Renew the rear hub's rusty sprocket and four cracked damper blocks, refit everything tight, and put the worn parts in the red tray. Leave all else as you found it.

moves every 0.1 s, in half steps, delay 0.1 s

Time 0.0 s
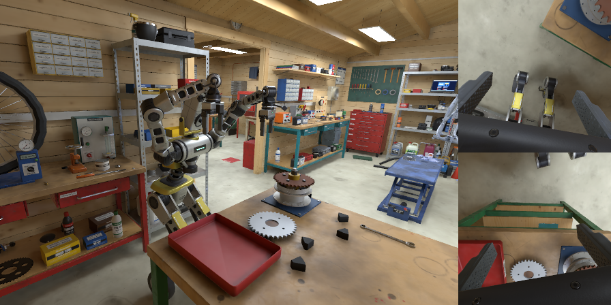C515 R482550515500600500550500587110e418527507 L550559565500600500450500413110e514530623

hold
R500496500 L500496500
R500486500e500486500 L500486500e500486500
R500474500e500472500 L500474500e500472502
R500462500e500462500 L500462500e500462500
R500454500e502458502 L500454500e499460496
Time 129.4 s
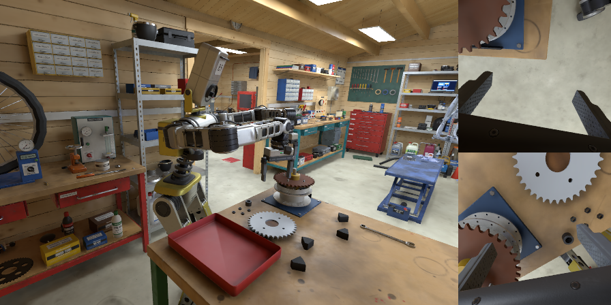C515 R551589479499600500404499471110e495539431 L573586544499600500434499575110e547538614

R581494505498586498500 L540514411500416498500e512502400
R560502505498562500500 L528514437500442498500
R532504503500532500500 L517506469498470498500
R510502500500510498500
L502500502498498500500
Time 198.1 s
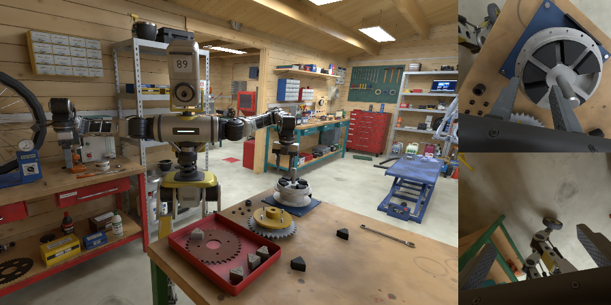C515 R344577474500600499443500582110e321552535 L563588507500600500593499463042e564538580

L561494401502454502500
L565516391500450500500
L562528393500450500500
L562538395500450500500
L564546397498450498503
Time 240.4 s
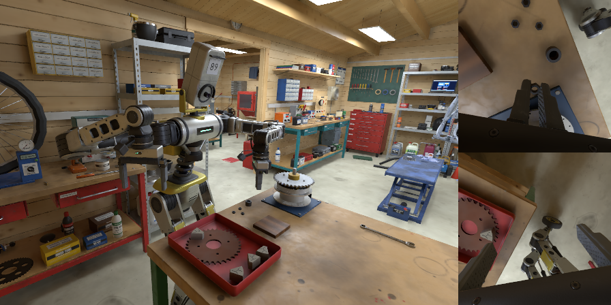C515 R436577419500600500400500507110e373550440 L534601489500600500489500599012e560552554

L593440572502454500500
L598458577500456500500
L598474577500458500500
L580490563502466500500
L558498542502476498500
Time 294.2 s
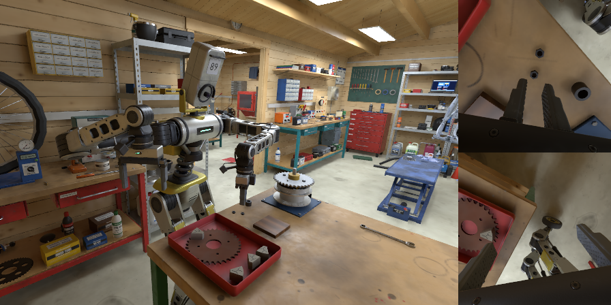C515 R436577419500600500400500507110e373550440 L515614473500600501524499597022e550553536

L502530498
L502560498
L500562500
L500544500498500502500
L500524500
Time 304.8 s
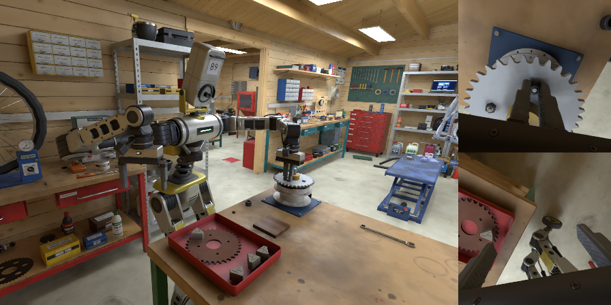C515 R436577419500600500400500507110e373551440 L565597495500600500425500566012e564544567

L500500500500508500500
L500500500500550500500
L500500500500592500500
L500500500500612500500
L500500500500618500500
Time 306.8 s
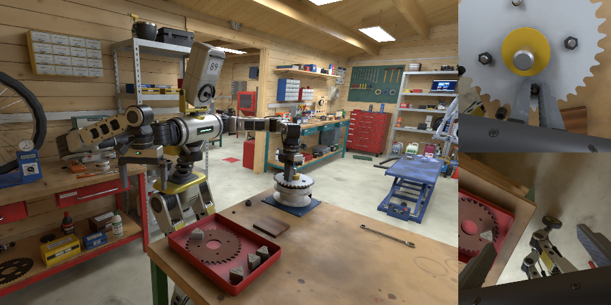C515 R436577419500600500400500507110e373551440 L565597495500600500526500403012e564547567

L500500500500618500500
L500500500500618500500
L500500500500618500500
L500500500500618500500
L500500500500610500500
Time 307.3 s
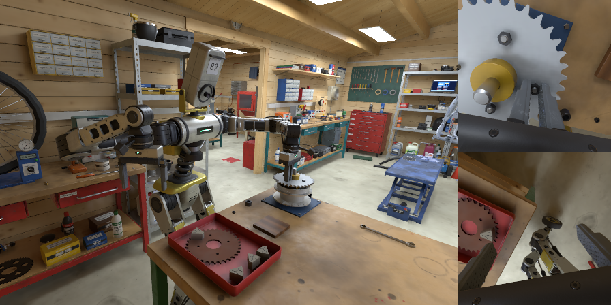C515 R436577419500600500400500507110e373551440 L565597495500600500426500432012e564547567

L500500500500568500500
L500500500500526500510
L500500500500504500507
hold
hold
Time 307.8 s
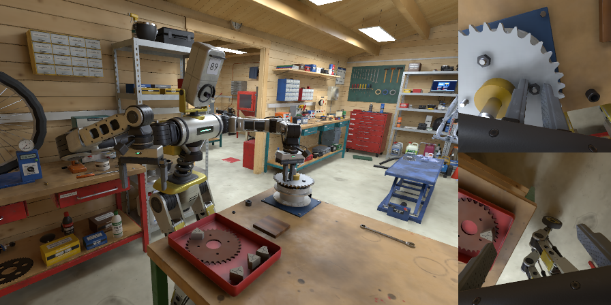C515 R436577419500600500400500507110e373551440 L565597495500600500405500468019e564548567

L500500500500492500500
L500500500500452500500e500494500
L500500500500408500500
L500500500500386500500
L500500500500382500500
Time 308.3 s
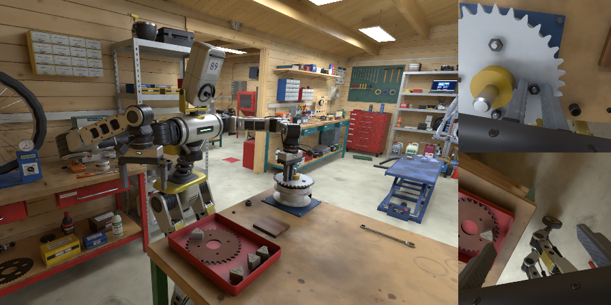C515 R436577419500600500400500507110e373550440 L565597494500600500429500430019e564547567

L500500500500382500500
L500500500500384500500
L500500500500384500500
L500500500500382500500e500492502
L500500500500382500500
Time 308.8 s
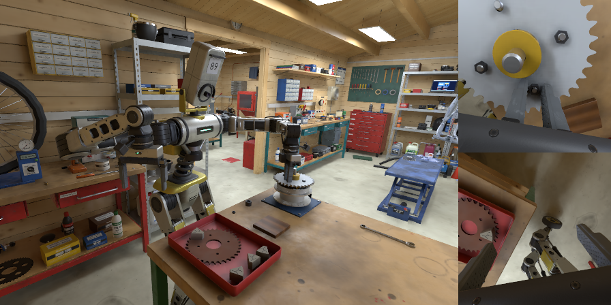C515 R436577419500600500400500507110e373550440 L565597494500600500529500404019e564547567

L500498500500382500500
L500500500500382500500
L500500500500382500500
L500500500500384500500
L500500500500384500500
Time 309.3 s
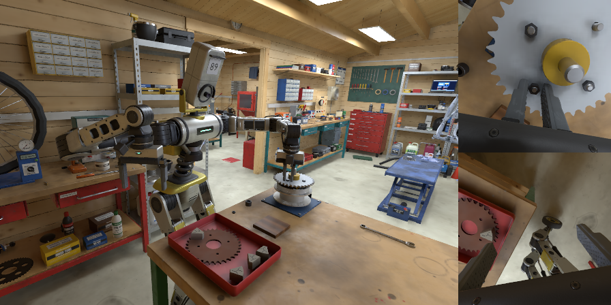C515 R436577419500600500400500507110e373551440 L565597494500600500598500482019e564546566

L500500500500382500500
L500500500500382500500
L500500500500382500500
L500500500500382500500e500494500
L500500500500382500500
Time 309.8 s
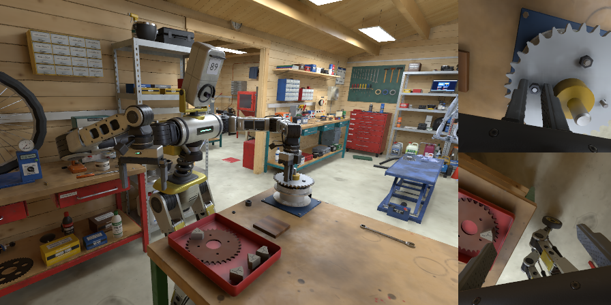C515 R436577419500600500400500507110e373551440 L565597494500600500561500579019e564546566

L500500500500382500500
L500500500500384500500
L500500500500384500500
L500500500500382500500
L500500500502390500500e498488498
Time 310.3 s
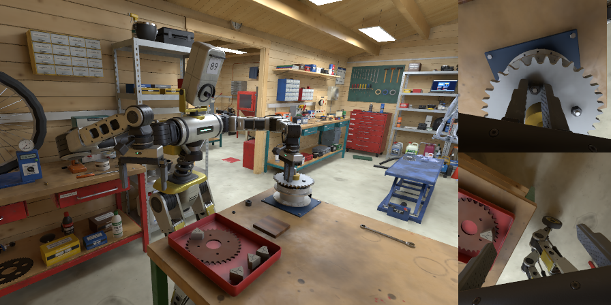C515 R436577419500600500400500507110e373550440 L565597494500600500458500591019e564545567

L500500500502430500500
hold
hold
hold
L500500500500500500481
hold
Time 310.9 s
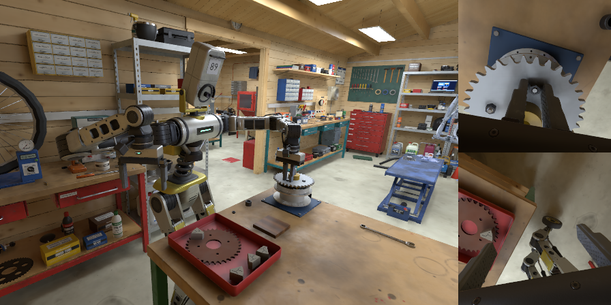C515 R436577419500600500400500507110e373551440 L565597495500600500425499566019e564544567

hold
hold
L500500500500526500500
L500500500500572500500
L500500500498606500500
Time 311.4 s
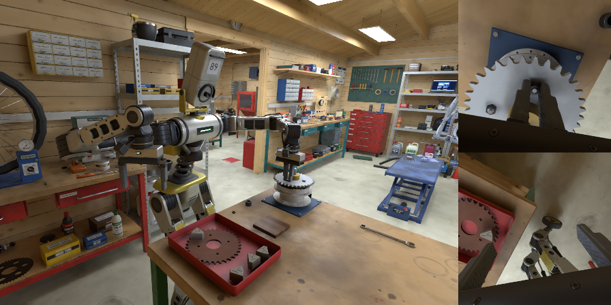C515 R436577419500600500400500507110e373551440 L565597495500600500430499571012e564544567

L500500500498616500500
L500500500500618500500
L500500500500618500500
L500500500500618500500
L500500500500616500500
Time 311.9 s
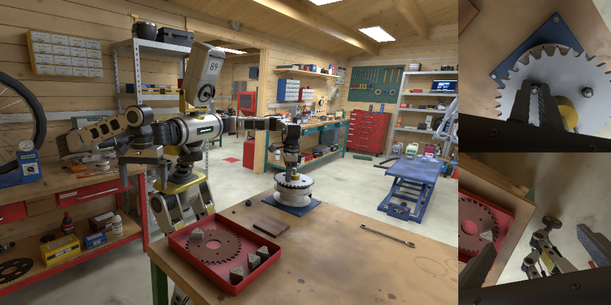C515 R436577419500600500400500507110e373551440 L565597495500600500515500599012e564545567

L500500500500616500500
L500500500500618500500
L500500500500618500500
L500500500500618502500
L500500500500618502500
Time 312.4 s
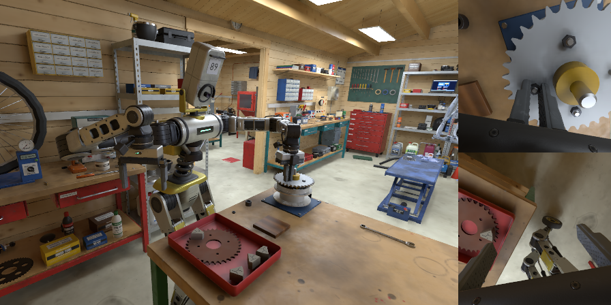C515 R436577419500600500400500507110e373551440 L565597495500600500598500522012e564546566

L500500500500618500500
L500500500498618500500
L500500500500618502500
L500500500500616500500
L500500500500616500500
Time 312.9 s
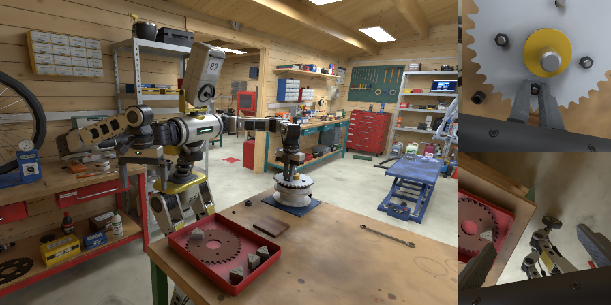C515 R436577419500600500400500507110e373551440 L565597495500600500564500423012e564547567

L500500500500618500500e500492502
L500500500500618500500
L500500500500618500500
L500500500500618500500
L500500500500618500500
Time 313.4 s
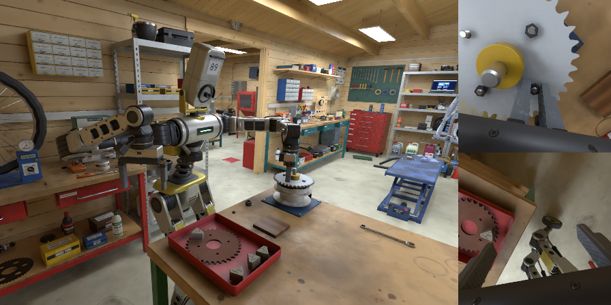C515 R436577419500600500400500507110e373551440 L565598495500600500462500408012e564547567

L500500500500618500500
L500500500500592500500
L500500500500544500500
L500500500500512500510
L500500500500502500507
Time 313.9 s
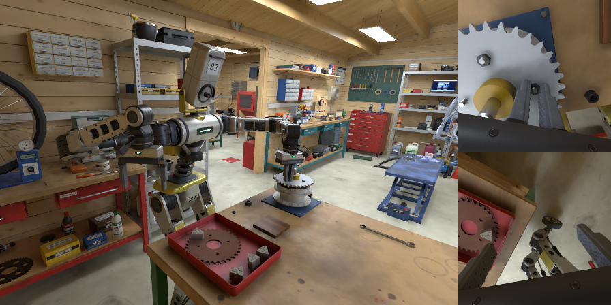C515 R436577419500600500400500507110e373551440 L565598494500600500405500468012e564547567

hold
hold
L500500500500474500500
L500500500500430500500
L500500500500398500500
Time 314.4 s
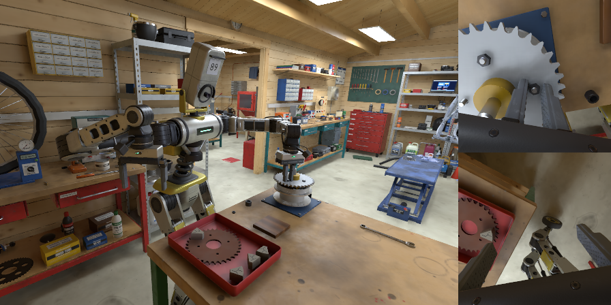C515 R436577419500600500400500507110e373551440 L565598494500600500408500462019e564547567

L500500500500388500500
L500500500500388500500
L500500500500388500500
L500500500500386500500
L500500500500386500500e500494500
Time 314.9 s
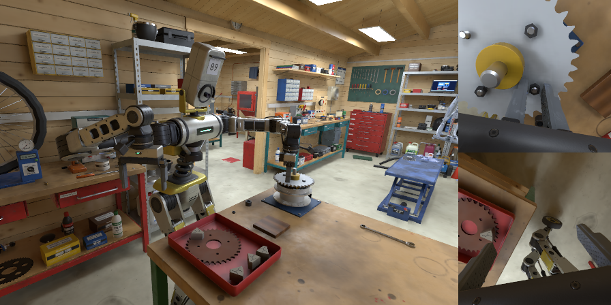C515 R436577419500600500400500507110e373551440 L565598495500600500482500402019e564547567

L500500500500388500500
L500500500500388500500
L500502500500388500500
L500500500500386500500
L500500500500386500500
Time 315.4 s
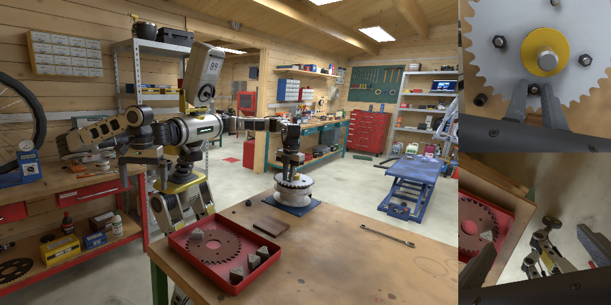C515 R436577419500600500400500507110e373550440 L565598494500600500576500435019e564547567

L500500500500388500500
L500500500500388500500e500490502
L500500500500388500500
L500500500500386500500
L500500500500386500500
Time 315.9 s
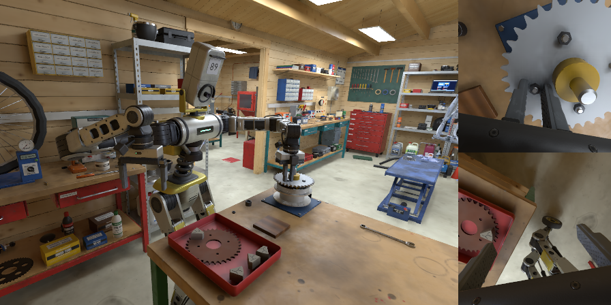C515 R436577419500600500400500507110e373551440 L565598494500600500594500533019e564545567

L500500500500388500500
L500500500500388500500
L500500500500412500500
L500500500500456500500
L500500500500488500481
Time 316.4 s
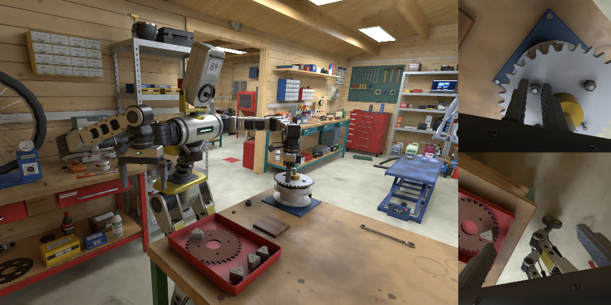C515 R436577419500600500400500507110e373551440 L565598494500600500525500597019e564545567

hold
hold
hold
L500500500500526500500
L500500500500568500500
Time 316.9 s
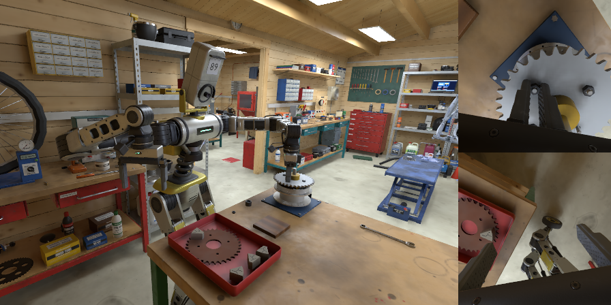C515 R436577419500600500400500507110e373551440 L565598494500600500521500598012e564545567

L500500500500596500500
L500500500500606500500
L500500500500608500500
L500502500500608500500
L500502500500608500500
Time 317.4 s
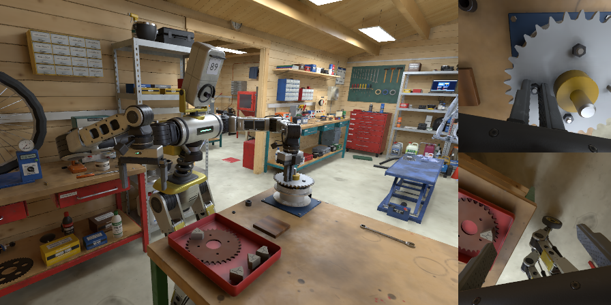C515 R436577419500600500400500507110e373551440 L565598494500600500590500544012e564546567

L500502500500608500500
L500502500500608500500
L500502500500608500500
L500502500500608500500
L500502500500608500500
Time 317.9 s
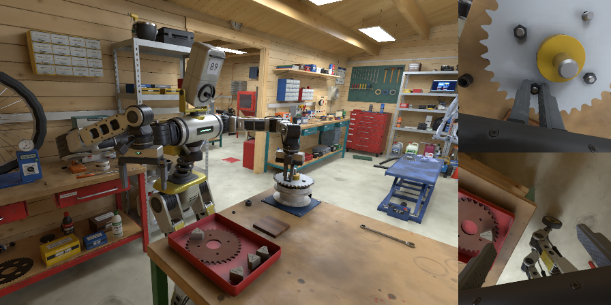C515 R436577419500600500400500507110e373551440 L565598494500600500585500448012e564547566

L500502500500608500500
L500502500500608500500e500496500
L500502500500608500500
L500502500500610500500
L500502500500610500500
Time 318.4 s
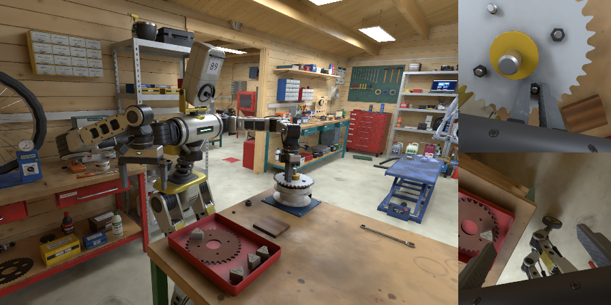C515 R436577419500600500400500507110e373550440 L565598494500600500512500401012e564547567

L500502500500608500500
L500502500500584500500
L500502500500542500500
L500502500500512500500
hold
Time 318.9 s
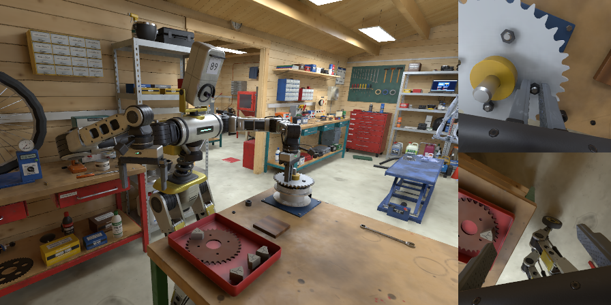C515 R436577419500600500400500507110e373550440 L565598495500600500438500421013e564547567

hold
L500502500500500500510
L500502500500500500506
hold
hold
L500486500500492500500
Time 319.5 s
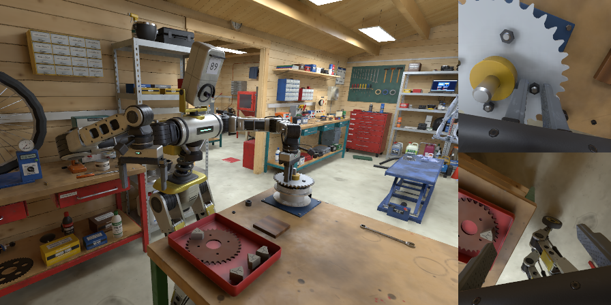C515 R436577419500600500400500507110e373550440 L565598495500600500438500422019e564547567

L500460500500478500500
L487450493500452500500
L462472486500418500500
L443494479500396500500
L435506478500390500500e493492476
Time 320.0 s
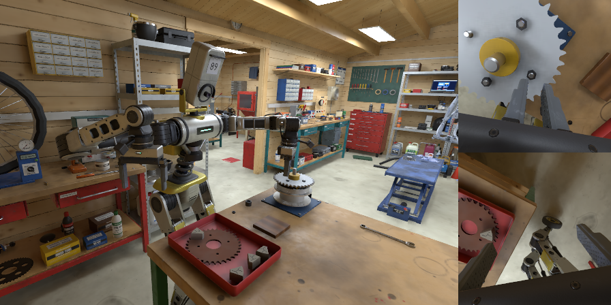C515 R436577419500600500400500507110e373550440 L561590493500600500469500405019e564544565

L431508477500388500503
L431510477500386500500
L433516477500386500500
L435524480500388502500
L437530480500388500500
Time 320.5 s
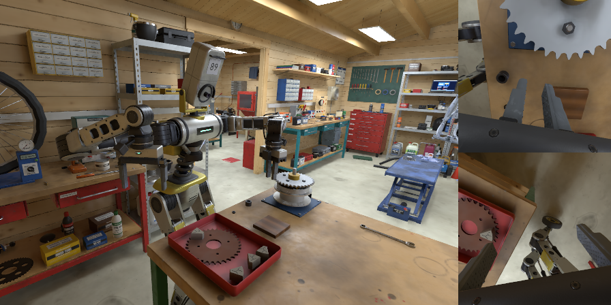C515 R436577419500600500400500507110e373551440 L543593487500600500566500425022e561543557

L439532480500388500500
L439534478500388500500
L439534478500388500500
L437534480500386500500
L437532480498386500500
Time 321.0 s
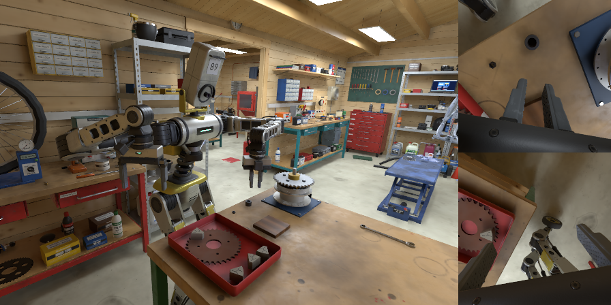C515 R436577419500600500400500507110e373551440 L526601482500600501598500519022e557545547

L439534478500388500500
L439534478500388500500
L445534482500400500500e474512461
L458536487500422500500e478510471
L474530490500450500500e485512482
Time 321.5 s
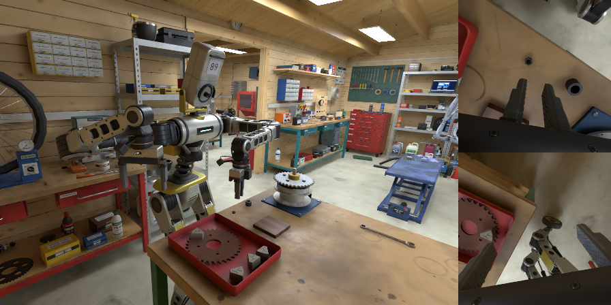C515 R436577419500600500400500507110e373551440 L510611476500600500537500593022e550549536

hold
L498502500
hold
L500500500500500500500
L500516500500500500497
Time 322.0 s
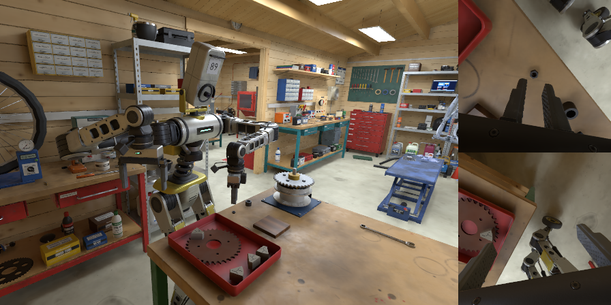C515 R436577419500600500400500507110e373551440 L507614475500600500515500599022e548551534

L500544500
L500560500
L500554500
L500536500
L500516500498500500500
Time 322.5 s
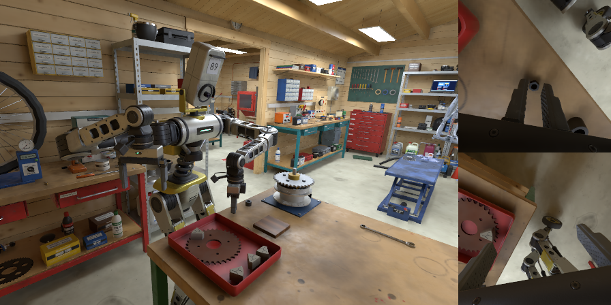C515 R436577419500600500400500507110e373551440 L507626475500600501515499599019e547556533

hold
L500498500
hold
hold
L500500500500500500481
hold
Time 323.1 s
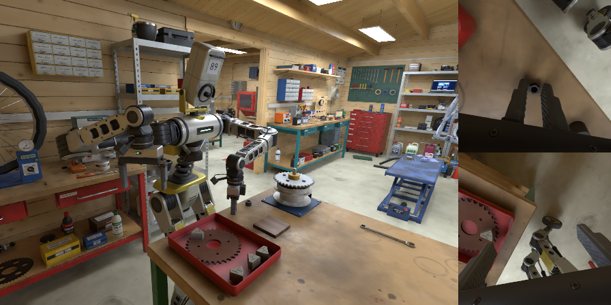C515 R436577419500600500400500507110e373551440 L507627475500600500515500599019e547557533

hold
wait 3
L500494500
L500466500500494500500
L508434502500484500500
L537416518500464500500
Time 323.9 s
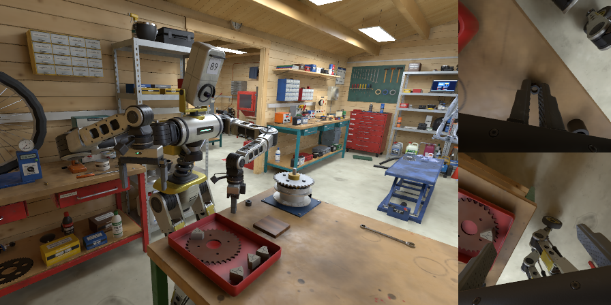C515 R436577419500600500400500507110e373551440 L507624475500600500514500599012e548556533

L572414536502446500500
L598424550502440500500
L609432555502440500500
L611436555500440500500
L613436555500440500500
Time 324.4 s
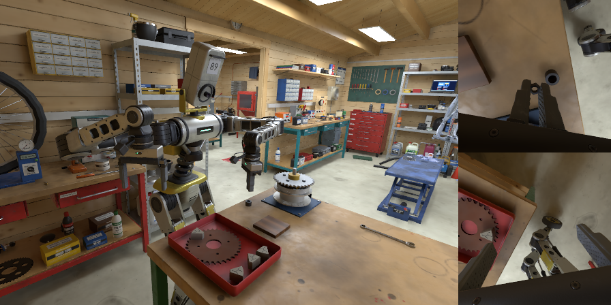C515 R436577419500600500400500507110e373551440 L526603485500600500468500595012e558545549

L615440556502440500500
L615444556502440500500
L615448556500440500500
L616454558500440498500
L618474559500440498500
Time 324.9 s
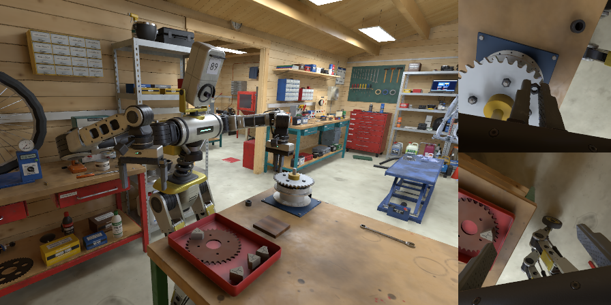C515 R436577419500600500400500507110e373551440 L554588498499600500426500567012e564538571

L613498555500442500500
L585526541502454500500
L554540526502470498500
L524528511500486498500
hold
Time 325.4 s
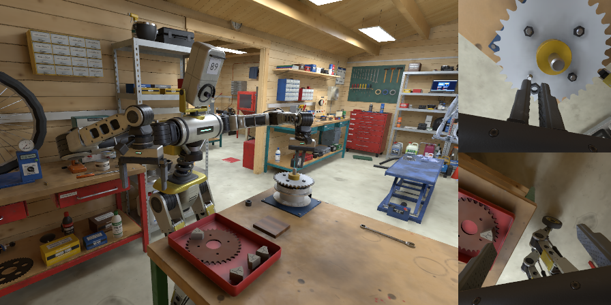C515 R436577419500600500400500507110e373551440 L582588512500600500402499522012e565540582

hold
L500500498
hold
L500504500
L498520500
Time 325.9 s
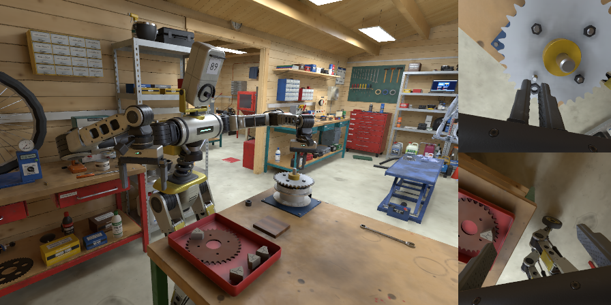C515 R436577419500600500400500507110e373551440 L583589512500600500402500520012e565540582

L500536498
L500538498
L500528500
L500514500
L500504500500506500500
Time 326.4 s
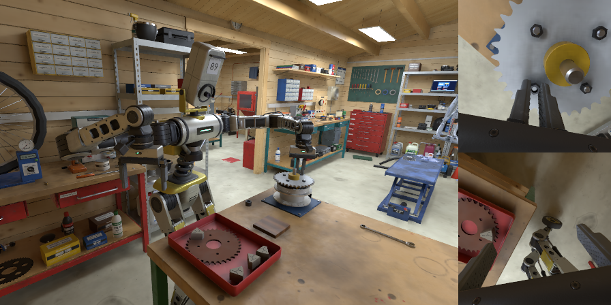C515 R436577419500600500400500507110e373551440 L583596512500600500402500521012e565543582

L500504500500546500500e500498502
L500504500500588500500
L500504500500608500500
L500504500500612500500
L500504500500614500500
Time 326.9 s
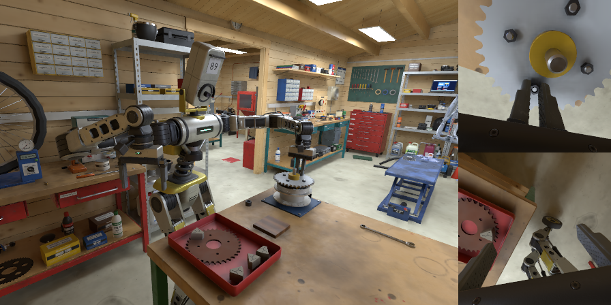C515 R436577419500600500400500507110e373550440 L583596512500600500419500559012e565543582

L500504500500614500500
L500504500500614500500
L500504500500612500500e500498502
L500504500500612500500
L500504500500614500500
